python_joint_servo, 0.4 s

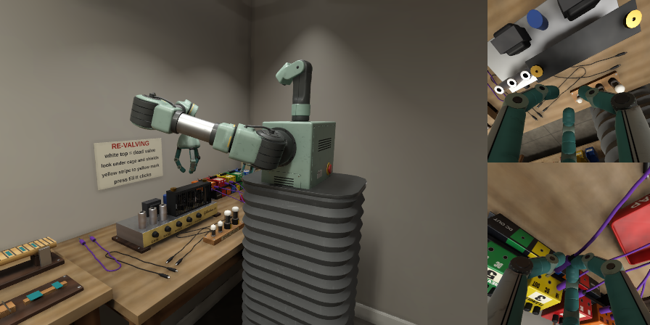R joints 103 65 -118 92 -108 72 84, 527 -443 105, 22 5 -97, -21 98 0, 6, tips 0 -14 145, 7 8 143, -4 8 143. L joints 110 32 -95 107 -108 110 -49, 455 123 265, 0 0 -100, 4 -100 0, 31, tips 0 24 147, 20 -12 146, -20 -12 146. Torso joints 422. Base. Camera -317 886 482, 54 -82 -17, -84 -55 1
right.servo_j([1.799, 1.143, -2.061, 1.609, -1.889, 1.249, 1.470])
right.gripper.move(0.006)
right.move_thumb(0.000, -0.014, 0.145)
right.move_index(0.007, 0.008, 0.143)
right.move_middle(-0.004, 0.008, 0.143)
left.servo_j([1.914, 0.556, -1.665, 1.872, -1.884, 1.912, -0.849])
left.gripper.move(0.031)
left.move_thumb(0.000, 0.024, 0.147)
left.move_index(0.020, -0.012, 0.146)
left.move_middle(-0.020, -0.012, 0.146)
torso.move(0.422)
base.move(0.000, 0.000, 0.000)

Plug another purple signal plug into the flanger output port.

right.servo_j([1.737, 1.101, -2.043, 1.540, -1.860, 1.192, 1.462])
right.gripper.move(0.019)
right.move_thumb(0.000, 0.011, 0.129)
right.move_index(-0.017, -0.010, 0.122)
right.move_middle(0.018, -0.011, 0.122)
left.servo_j([1.914, 0.556, -1.664, 1.873, -1.884, 1.912, -0.848])
left.gripper.move(0.032)
left.move_index(0.021, -0.012, 0.147)
left.move_middle(-0.021, -0.012, 0.147)
